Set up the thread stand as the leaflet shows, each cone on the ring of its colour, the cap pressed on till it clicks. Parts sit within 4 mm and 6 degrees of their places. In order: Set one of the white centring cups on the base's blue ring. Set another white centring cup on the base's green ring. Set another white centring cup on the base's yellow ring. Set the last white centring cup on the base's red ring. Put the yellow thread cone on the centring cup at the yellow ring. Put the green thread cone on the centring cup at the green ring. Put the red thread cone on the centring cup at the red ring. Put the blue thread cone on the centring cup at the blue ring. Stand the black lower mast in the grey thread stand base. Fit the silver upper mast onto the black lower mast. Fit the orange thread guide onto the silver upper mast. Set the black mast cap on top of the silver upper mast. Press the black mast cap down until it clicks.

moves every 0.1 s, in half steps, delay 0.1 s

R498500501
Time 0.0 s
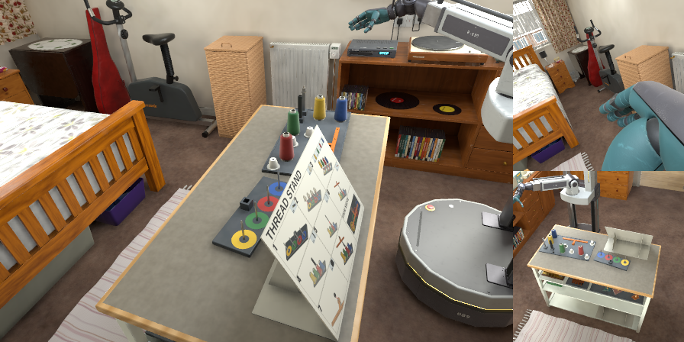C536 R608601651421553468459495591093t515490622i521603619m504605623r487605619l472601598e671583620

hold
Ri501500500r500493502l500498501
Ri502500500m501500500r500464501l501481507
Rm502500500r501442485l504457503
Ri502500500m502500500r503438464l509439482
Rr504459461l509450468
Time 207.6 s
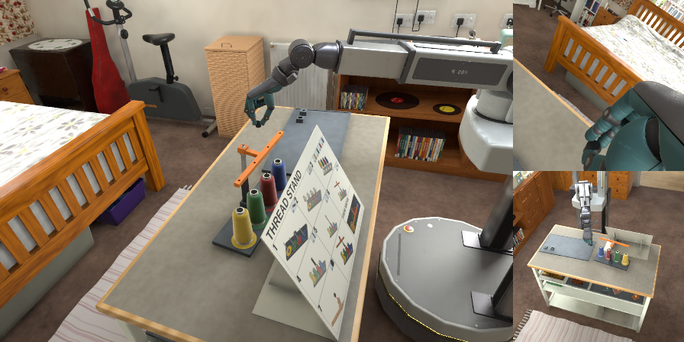C536 R491620476490598484401492511010t515535622i523558622m505561623r492529565l483531557e550578487

R470464421499462502500
R470464421499462502500
R470466421499464502500
R471468427501466502500
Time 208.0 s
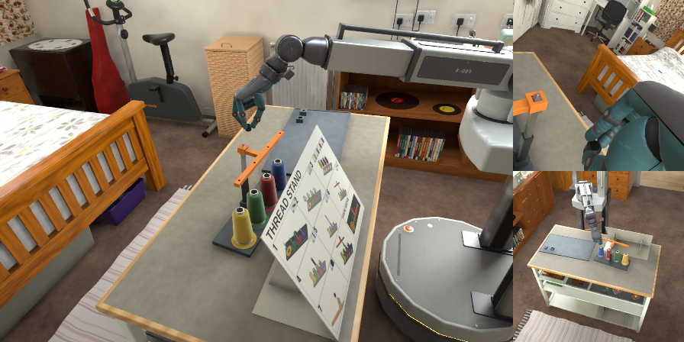C536 R484612458493598482402490483010t514535622i523558622m506561623r492529565l483531557e540571479

R474472435500470500500
R480478451498476501500
R487486468498484501500
R494494487
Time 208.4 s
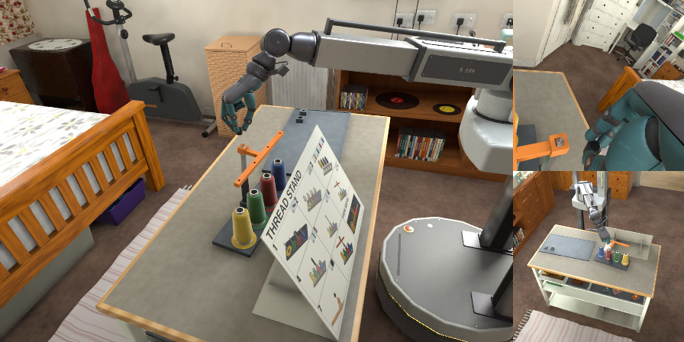C536 R480606444497598482408490462010t514535622i523558622m506561623r492529565l483531557e530565471

R498498499498498501500
hold
hold
hold
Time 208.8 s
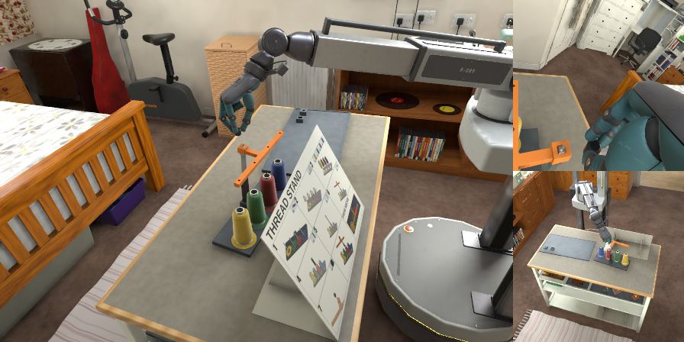C536 R479606443497598481408489461010t514535622i523558622m506561623r492529565l483531557e529565471

hold
hold
R499498504
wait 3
R508504485494500500500
R517510470487500499500i500498499m500492496
R517510470485500498500
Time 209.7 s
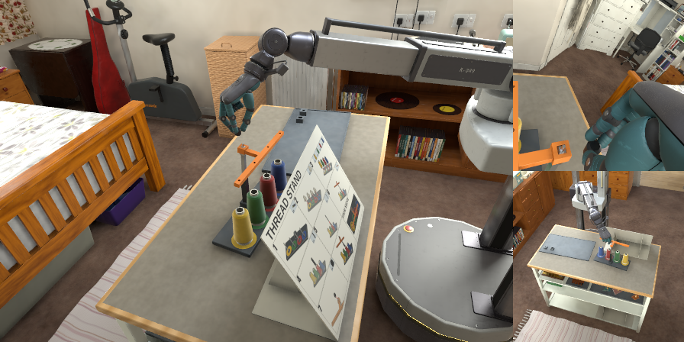C536 R480607441497597478408488462010t514535622i523558622m506561623r492529565l483531557e531567470

R511508480489498499500
R506506490
R501508498498500501500
R499508502
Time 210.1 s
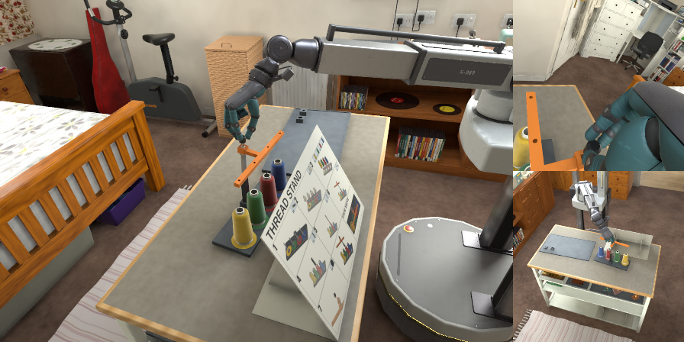C536 R483609437498596472409487462010t514535622i524558622m506561622r492529565l483531557e532569469

R499506502
R499506502
R499508502
R499508504
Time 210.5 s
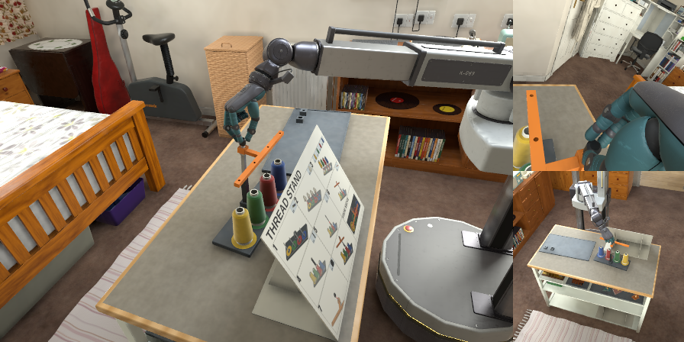C536 R482611436497596472409486462010t515535622i524558622m506561622r492529565l483531557e532571469

R501508504t500508497i500499500m500494498
R501504502t500503499m500498499r500500499
Rt500499500i500501500m500501500r500499500l500500499
Rr499500500l500500499
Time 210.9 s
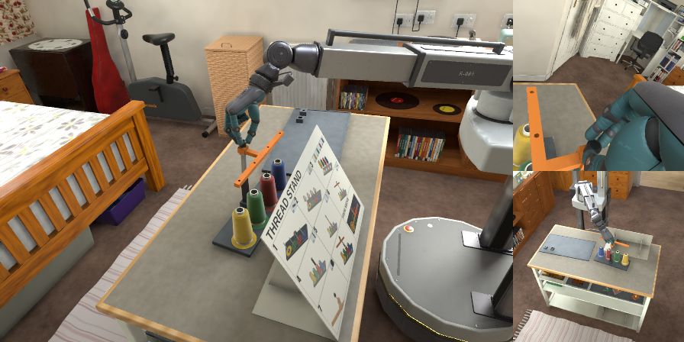C536 R482612437497596472409486462010t515535622i524559622m506562623r492529565l483531557e532572469

Rt500499500i500501500r500501500l500500501
Rt500499500i500501500m500501500r500501500l500500501
Rt500497500i500503500m500503500
Rt500492500i500508501m500506500r500500503l500500502
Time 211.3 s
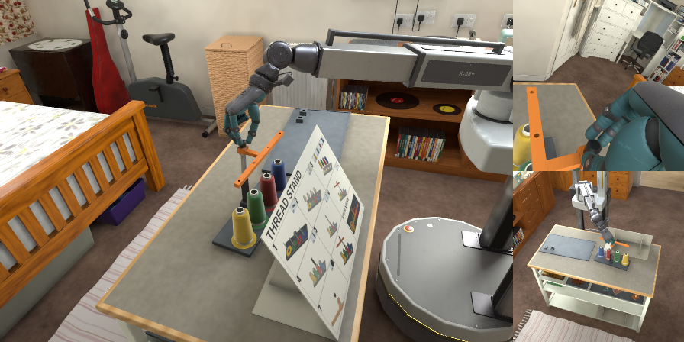C536 R482612437497596472409486462013t515534622i524560622m506563623r492529565l483531557e532572469

Rt500494500i500510501r500501505l500499506
Ri500507501m501503500r500501506l500500510
R499496502i500502500l500500506
R501476502r499501503l500501507
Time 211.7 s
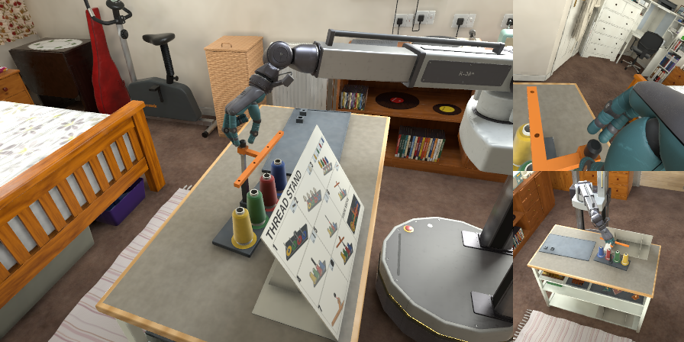C536 R482612437497596472409486462027t515527622i524569623m506568623r492530571l482531564e532572469

R502458501i500498500r499501503l500501506
R504456501r499501503
R502464501r500501503l500501502
R501480502r500500502l500501502
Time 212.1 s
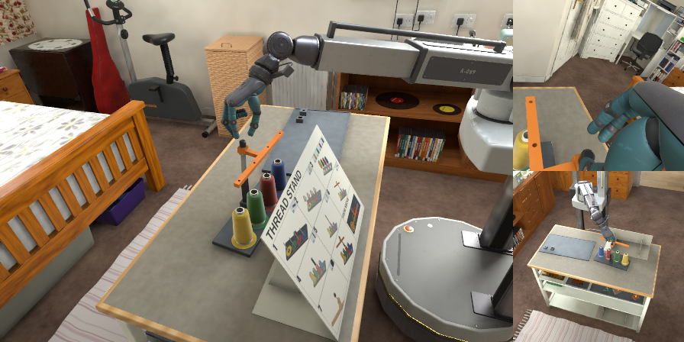C536 R483605436497596472409486462026t514527622i524568623m507568623r491531575l482531569e532566469

Rr500500502
Rr500500501
hold
Rt501500500i500501500
Rt515505501i501512500m500505502r500500501
Rt539523493i502538495m500523503r499506515l500501505
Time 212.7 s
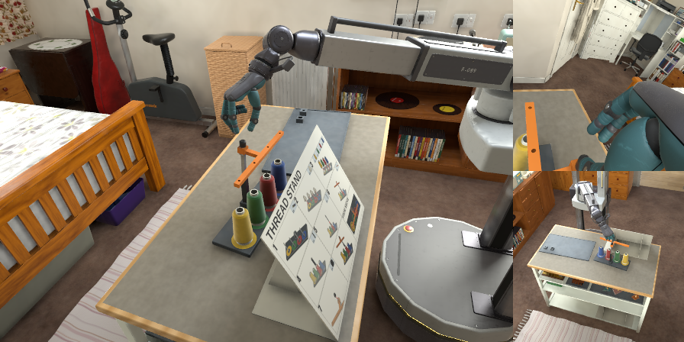C536 R483603436497596472409486462026t515527622i524568623m507568623r491531578l481532570e532564469

Rt550543479i502556483m499553495r493546539l492521526
Rt537557463i501555474m498565482r492585531l482558530
Rt505559456i500535477m498556474r492596503l477578509
Rt491540468m498528482r497566483l484564491
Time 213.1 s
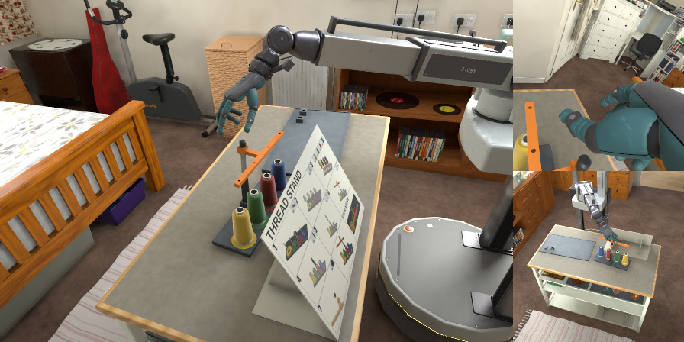C536 R483603436497596472409486462039t570573598i526627605m506626616r484589619l470565602e532564469

Rt488520484i501507492m499510491r500529483l492536481
Rt494506495i501505495m500506493r501509492l500513490
R499502502t496502500m500505495r500507493l501507493
R495512497502498508500t497501501i500502498r499506494
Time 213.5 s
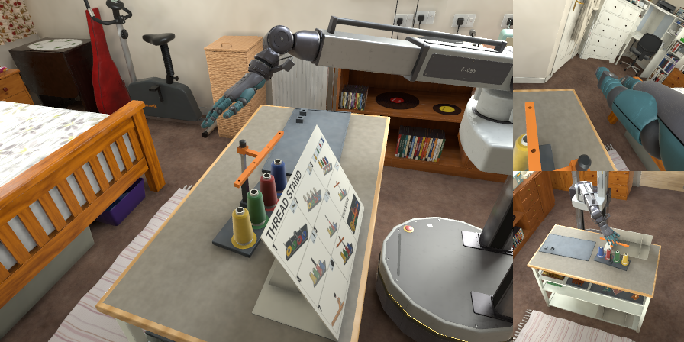C536 R483603436497596472409486462025t558603574i527639593m504647600r483636599l459617584e532565469

R489526491504494515500
R486540485506492523500i500501499m500501499r500502498
R481548483506490528500
R479552483506490529500t500500499
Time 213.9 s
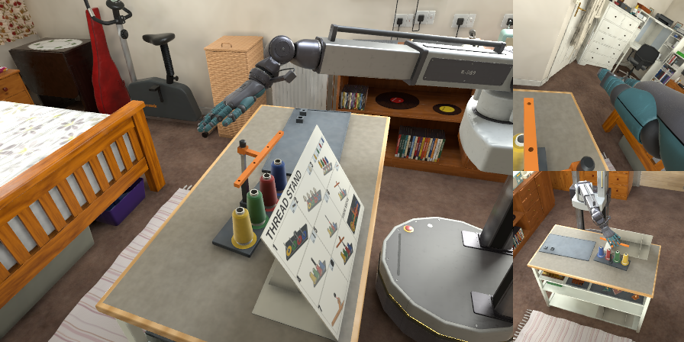C536 R480608434488596474412478458026t556604575i527640592m504649597r482641593l460620581e533571467

R479552483509490531500
R481550484508490529500
R484542486507492525500
R489530491505494517500
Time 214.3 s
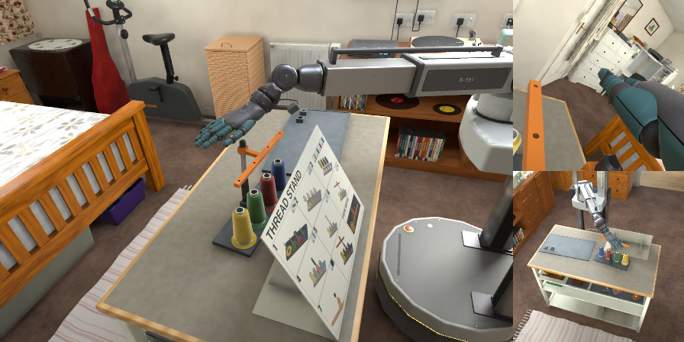C536 R475620430467592478424461449027t555604574i527641592m504650597r483641593l460620581e535588463

R492520494503496512500
R496510499
hold
hold
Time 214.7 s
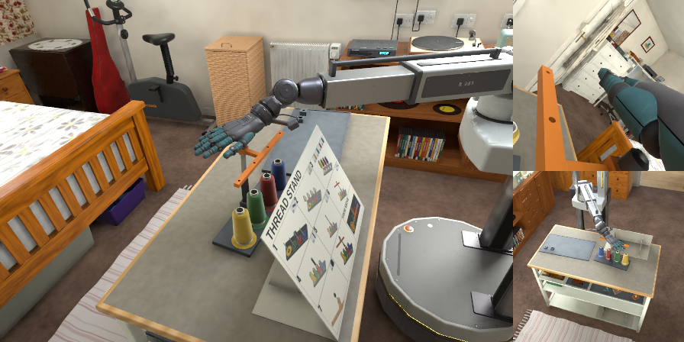C536 R473624428461590480428457446027t555604574i527641592m504650597r483641593l460620581e535592462

hold
R499512502498498501500
R498524501
R499526502
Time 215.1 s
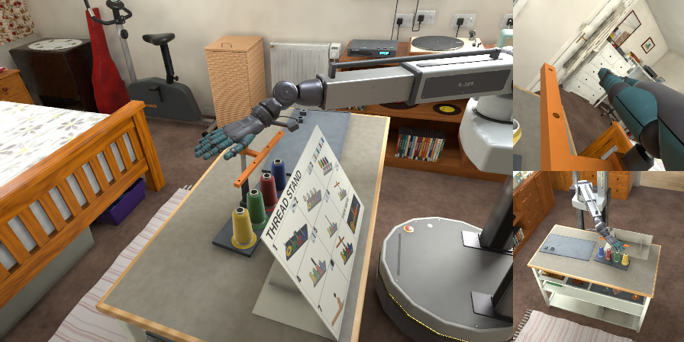C536 R473626428461590479429456445027t555604574i527641592m504650597r483641593l460620581e535593462

R499520502
R499518502
R499516502
R499514502
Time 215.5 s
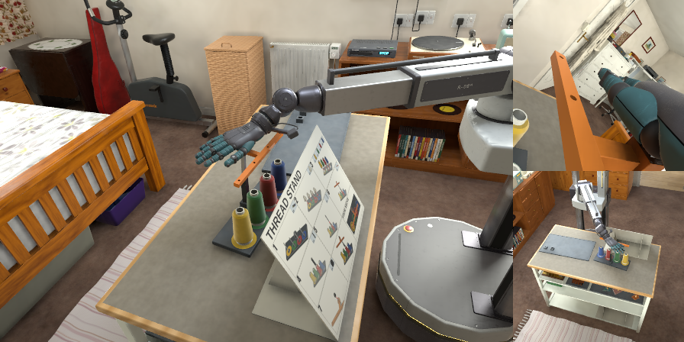C536 R473631428461590479429456445027t555604574i527641592m504650597r483641593l460620581e535597462

R499514502t498501500
R497518503
R496522501
R496524501
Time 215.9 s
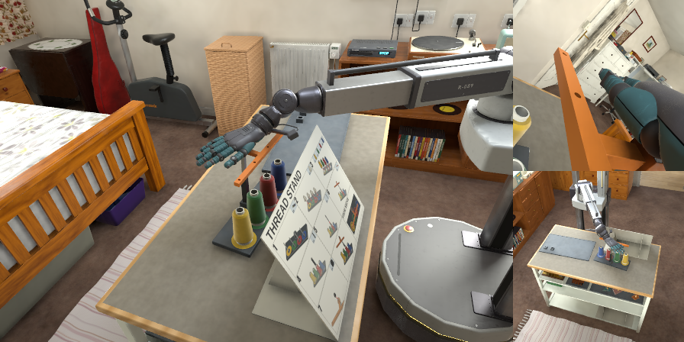C536 R473631428462590480428457445026t554604574i527641592m504650597r483641593l460620581e534598462

R496528501
R494532502t499500501
R494536500
Rt500500501
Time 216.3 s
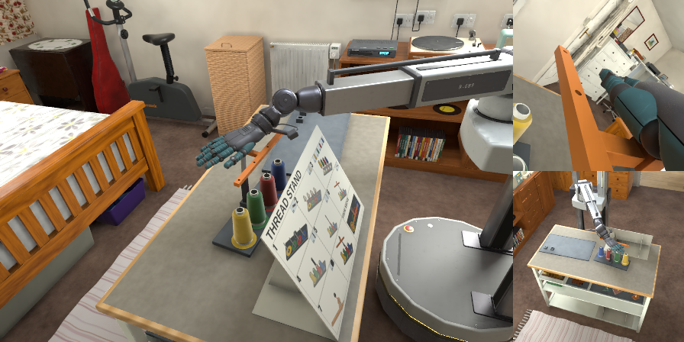C536 R473632429463591481427459445026t553604575i527641592m504650597r483641593l460620581e533598462

Rt501500500
Rt503499499
R495534497493498506500
R497532497
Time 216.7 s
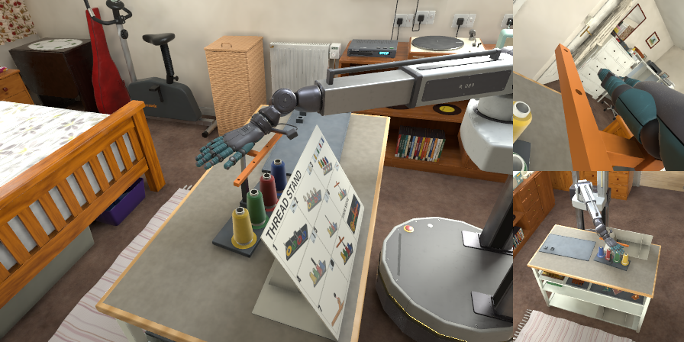C536 R473632429463591482427460445027t555604575i527641592m504650597r483641593l460620581e533597462

R497514497t501500500
R498492494
R501468496
R508444500
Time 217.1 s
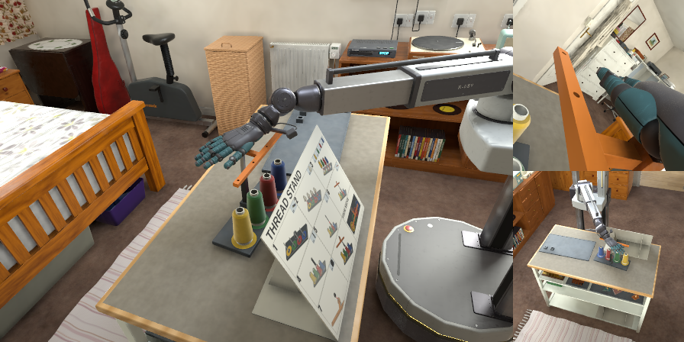C536 R473630428463591481428459445027t557603574i527641592m504650597r483641593l460620581e533597462

R527432515t499500500
R543430529
R551440534
R546454531
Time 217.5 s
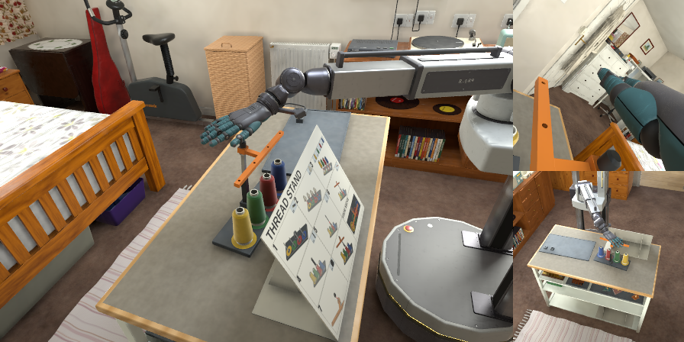C536 R479616432461590479429456445027t556604574i527641592m504650597r483641593l460620581e540586465

R534468524
R523478516
R511488509
hold
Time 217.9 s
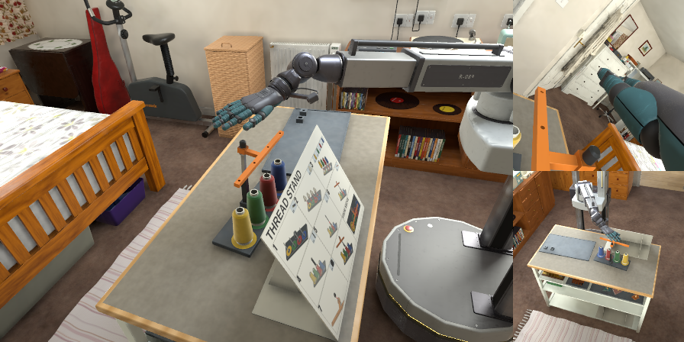C536 R486610436461590479429456446027t556604574i527641592m504650597r483641593l460620581e548580469

hold
hold
hold
hold
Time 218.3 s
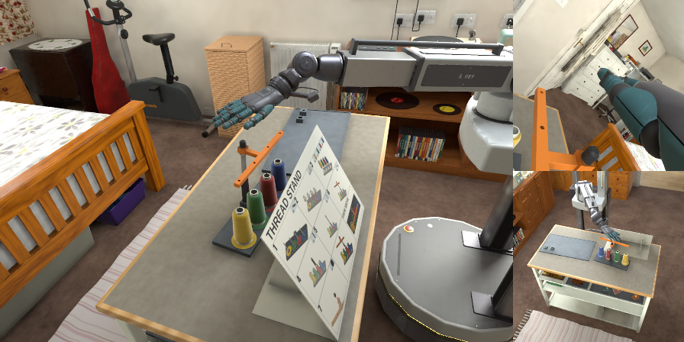C536 R486610436461590479429456445027t556604574i527641592m504650597r483641593l460620581e548580469

hold
hold
hold
hold
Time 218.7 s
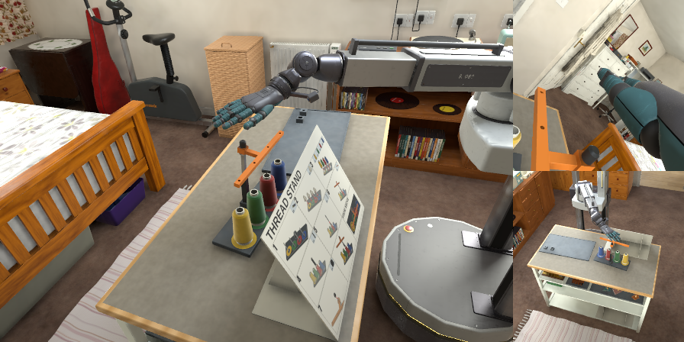C536 R486610436461590479429456445027t556604574i527641592m504650597r483641593l460620581e548580469

done
